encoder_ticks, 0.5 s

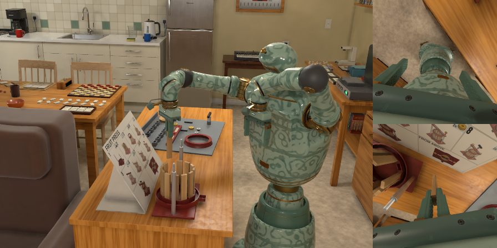R joints 113 33 -92 86 -120 117 14, 557 -173 208, 0 -1 -100, 0 -100 1, 9. L joints 147 24 -105 136 147 -79 121, 288 72 226, 0 0 -100, 0 -100 0, 110. Torso joints 251. Base. Camera 1309 1192 832, -49 -80 -35, -86 52 2
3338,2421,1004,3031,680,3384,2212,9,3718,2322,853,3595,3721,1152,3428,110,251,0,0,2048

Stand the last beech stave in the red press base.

3301,2154,1003,2729,669,3353,2268,0,3718,2321,853,3595,3721,1153,3428,110,251,0,0,2048
